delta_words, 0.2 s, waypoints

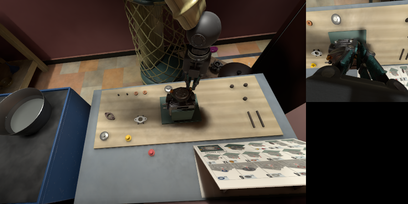R 107 488 346, 0 100 0, 95 0 -30, 10. Camera 670, -9 87 48, 99 10 0

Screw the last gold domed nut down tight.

R right 12 down 1 near 13 cw 53 close 3
